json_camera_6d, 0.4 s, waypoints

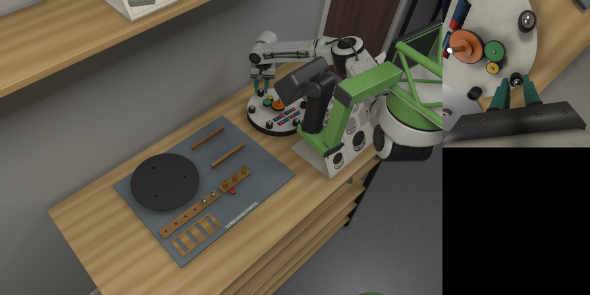R 165 -244 1565, 1 63 78, -100 -4 5, 29. Base. Camera 1120, -1 -63 -77
{"arm": {"position": [0.165, -0.244, 1.565], "rotation": [-0.062, 0.774, -0.630, -0.998, -0.041, 0.048], "gripper": 0.029}, "base": [0.000, 0.000, 0.000]}

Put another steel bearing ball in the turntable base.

{"arm": {"position": [0.146, -0.229, 1.512], "rotation": [0.144, 0.763, -0.630, -0.989, 0.120, -0.081], "gripper": 0.032}, "base": [0.000, 0.000, 0.000]}
